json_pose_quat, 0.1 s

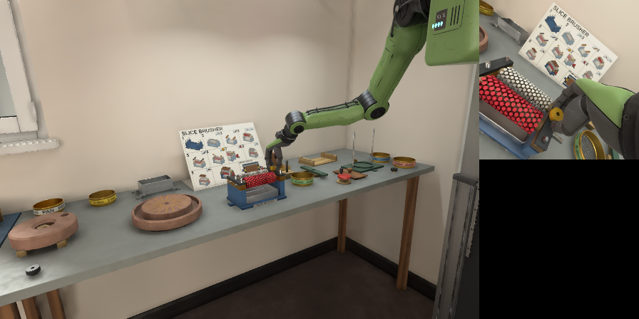R 415 -478 122, 1 -3 -100, 48 -88 3, 22, tips 14 29 124, 24 68 126, 6 66 125, -10 40 62. Base. Camera 627 599 438, -6 -97 -25, -100 8 -5
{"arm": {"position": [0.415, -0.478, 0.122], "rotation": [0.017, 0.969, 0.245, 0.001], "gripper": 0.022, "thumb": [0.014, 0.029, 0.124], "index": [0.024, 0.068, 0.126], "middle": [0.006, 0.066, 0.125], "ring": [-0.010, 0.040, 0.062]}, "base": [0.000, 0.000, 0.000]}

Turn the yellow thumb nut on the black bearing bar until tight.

{"arm": {"position": [0.416, -0.478, 0.122], "rotation": [-0.025, 0.998, 0.060, 0.005], "gripper": 0.007, "thumb": [0.016, 0.044, 0.120], "index": [0.023, 0.060, 0.124], "middle": [0.006, 0.058, 0.122], "ring": [-0.010, 0.040, 0.060]}}
